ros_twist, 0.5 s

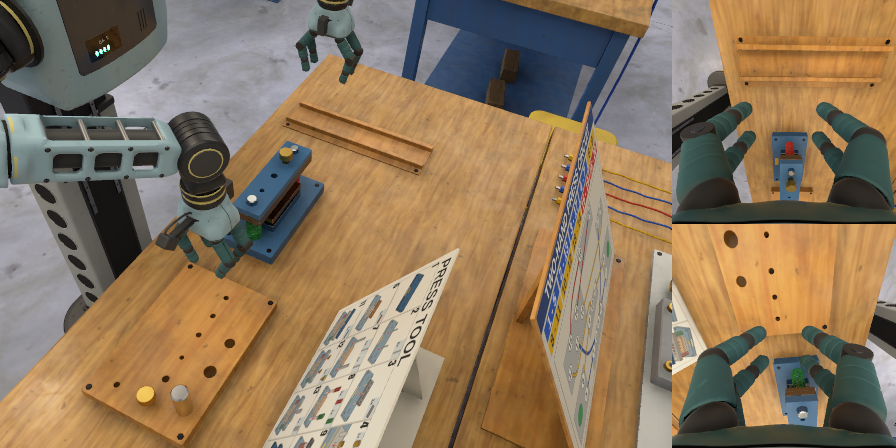R 438 -216 128, 0 1 -100, -100 9 0, 36, tips 19 -26 131, 19 26 131, -19 26 131, -19 -25 131. L 398 262 191, 0 0 -100, 100 1 0, 66, tips 19 41 131, 19 -41 131, -19 -41 131, -19 41 131. Camera 791 -629 803, -24 62 -74, 90 43 7

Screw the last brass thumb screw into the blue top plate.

right_twist: {linear: {x: -0.001, y: -0.231, z: -0.054}, angular: {x: 0.01, y: 0.00, z: 1.16}}
right_gripper: {position: 0.035}
right_thumb: {thumb_x: 0.000, thumb_y: 0.000, thumb_z: 0.000}
right_index: {index_x: 0.000, index_y: 0.000, index_z: 0.000}
right_middle: {middle_x: 0.000, middle_y: 0.000, middle_z: 0.000}
right_ring: {ring_x: 0.000, ring_y: 0.000, ring_z: 0.000}
left_twist: {linear: {x: 0.000, y: -0.001, z: 0.000}, angular: {x: 0.00, y: 0.00, z: 0.00}}
left_gripper: {position: 0.067}
left_thumb: {thumb_x: 0.000, thumb_y: 0.000, thumb_z: 0.000}
left_index: {index_x: 0.000, index_y: 0.000, index_z: 0.000}
left_middle: {middle_x: 0.000, middle_y: 0.000, middle_z: 0.000}
left_ring: {ring_x: 0.000, ring_y: 0.000, ring_z: 0.000}
